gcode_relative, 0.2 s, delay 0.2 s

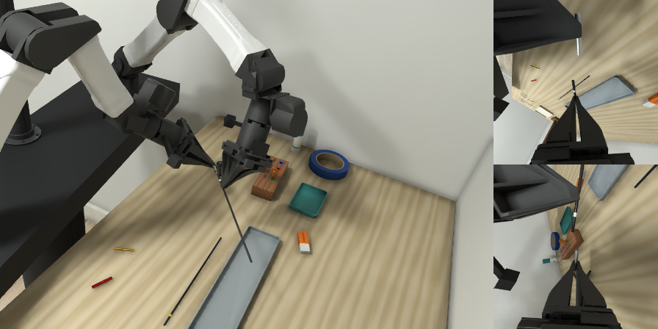R 373 104 105, 72 46 -52, -41 -32 -85, 5. L 432 25 127, -7 -51 -86, 77 52 -37, 3. Camera 590 -714 730, -13 80 -59, 95 27 16

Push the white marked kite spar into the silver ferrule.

T1 G91 G1 X0.0 Y0.0 Z0.0 A0.0 B0.0 C0.0 S0.0
T2 G91 G1 X1.2 Y4.2 Z-5.1 A-1.4 B-1.0 C0.2 S0.0
